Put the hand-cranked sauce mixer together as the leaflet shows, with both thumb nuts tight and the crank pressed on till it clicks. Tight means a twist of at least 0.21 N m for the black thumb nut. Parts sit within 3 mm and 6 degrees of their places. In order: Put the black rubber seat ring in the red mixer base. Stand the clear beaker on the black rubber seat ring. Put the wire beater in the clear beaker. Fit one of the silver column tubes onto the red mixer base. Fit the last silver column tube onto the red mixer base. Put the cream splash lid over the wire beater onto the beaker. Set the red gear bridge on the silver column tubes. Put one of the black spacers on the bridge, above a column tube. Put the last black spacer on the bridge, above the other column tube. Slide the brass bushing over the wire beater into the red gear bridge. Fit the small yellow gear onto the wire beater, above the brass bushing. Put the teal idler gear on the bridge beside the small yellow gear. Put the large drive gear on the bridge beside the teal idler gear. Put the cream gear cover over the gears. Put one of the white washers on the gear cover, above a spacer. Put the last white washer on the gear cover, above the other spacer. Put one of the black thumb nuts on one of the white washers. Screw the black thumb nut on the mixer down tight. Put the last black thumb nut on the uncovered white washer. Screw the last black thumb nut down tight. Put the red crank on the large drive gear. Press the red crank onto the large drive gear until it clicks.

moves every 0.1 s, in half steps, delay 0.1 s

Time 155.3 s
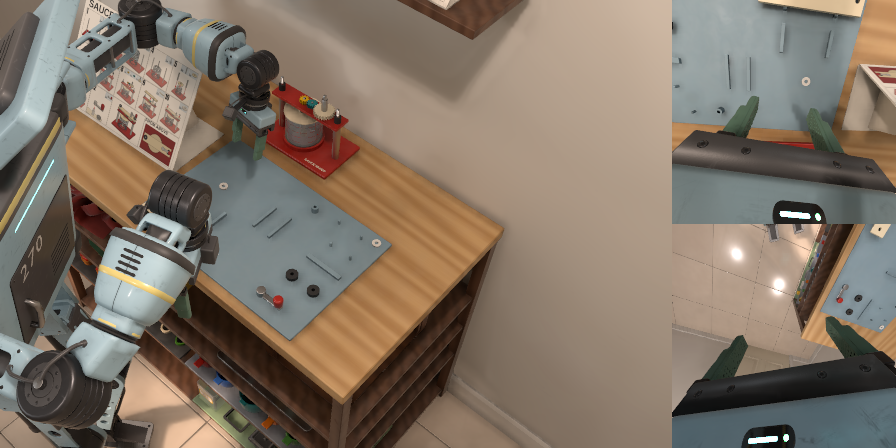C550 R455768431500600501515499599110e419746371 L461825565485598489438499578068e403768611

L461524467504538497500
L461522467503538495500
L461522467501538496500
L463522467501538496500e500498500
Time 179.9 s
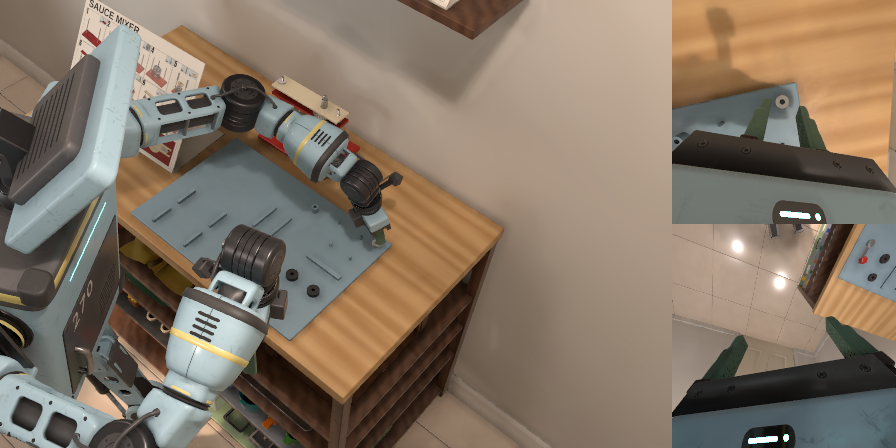C550 R483768407500600501515499599110e448746347 L541854530523597511542500409036e462779558

hold
hold
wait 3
L505520503
L507538507
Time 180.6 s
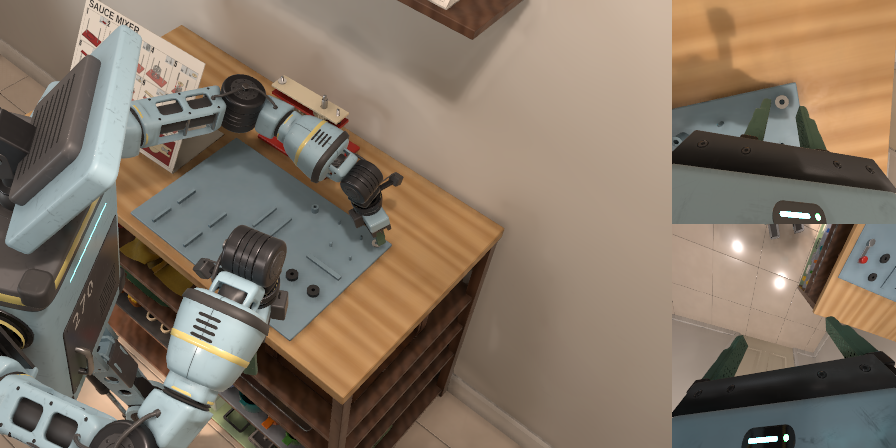C550 R483768406500600501515499599110e448746347 L541854530523597511542500409036e462779558

L505536505
L503520504
L500512500
L500510498
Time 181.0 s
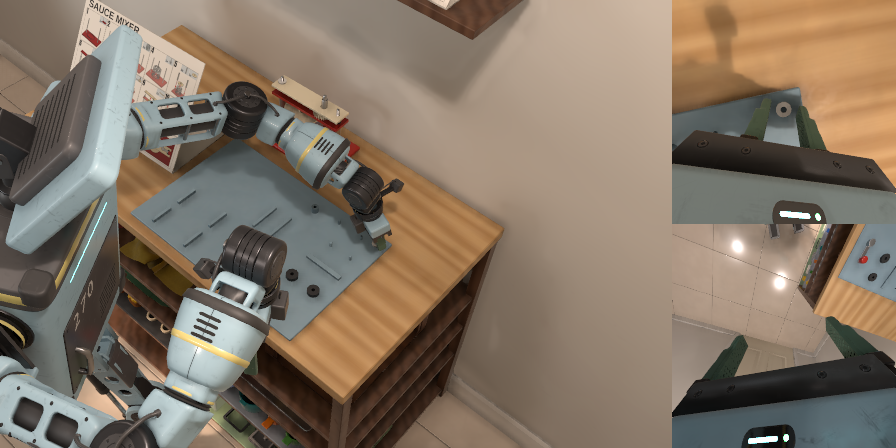C550 R484768406500600501515499599110e448746347 L542861531523597511542500409036e463783556

L500508500
hold
hold
L500502502500500500476
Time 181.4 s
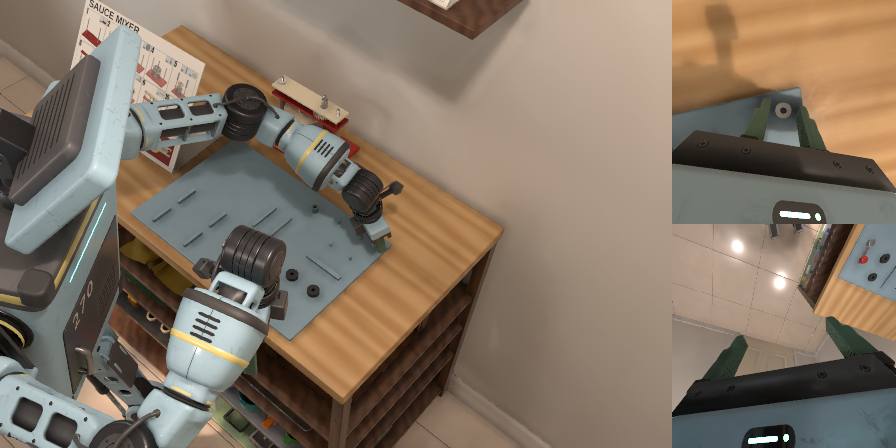C550 R483768406500600501515499599110e448746347 L542862530523597511542500409036e463784555

hold
hold
L500502498
hold
hold
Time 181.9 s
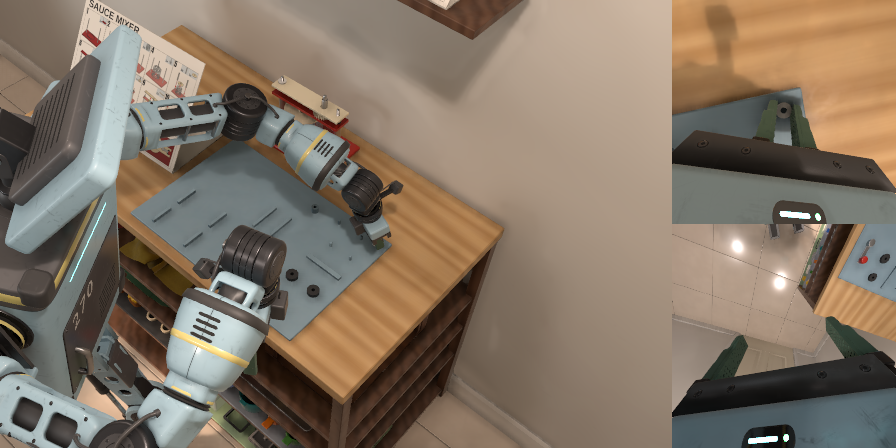C550 R483768406499600501515499599110e448746347 L542862531523597511542501409020e463783555

L500502498500500500490
hold
hold
L500502500
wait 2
L500474500
L498444502500498500500
L493422521500488500500
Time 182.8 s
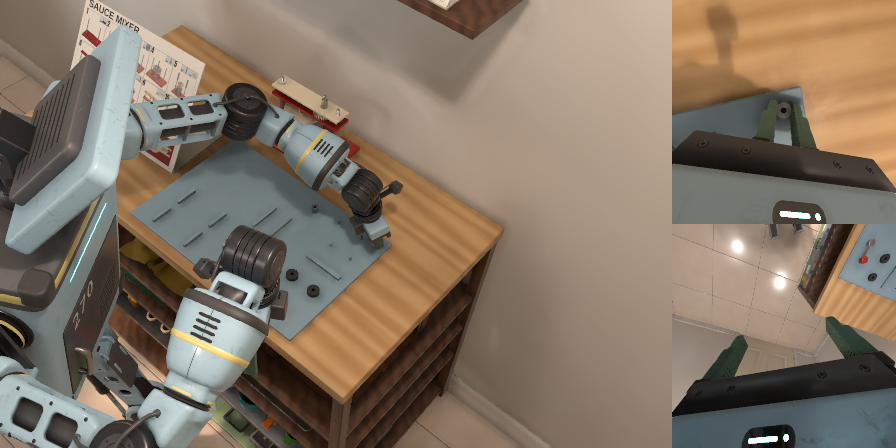C550 R483768406499600501515499599110e448746347 L542860531523597512542501409020e463783556

L484420543500478502500
L476426560498470500500
L471434571500468500500e468464545
L468444579500468502500e465468543
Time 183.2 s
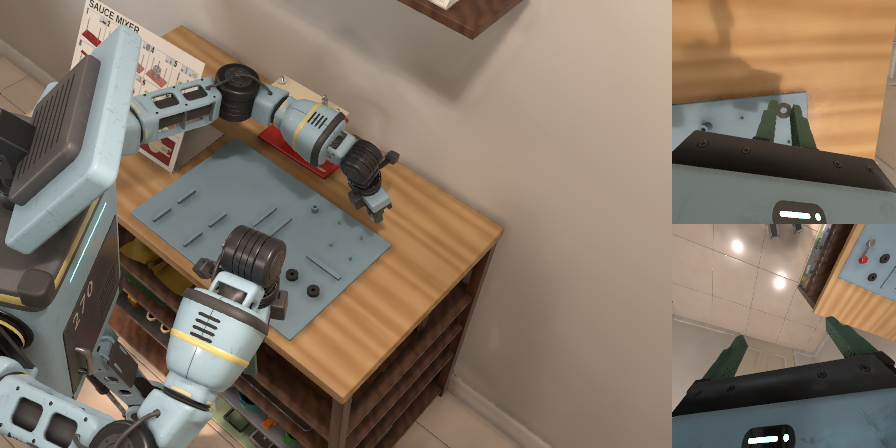C550 R483768406500600501515499599110e448746347 L539843539522597515555500417020e459775564

L467448581500468502500e463474541
L465454585500466502500
L465452585500466500500
L465452585500468500500
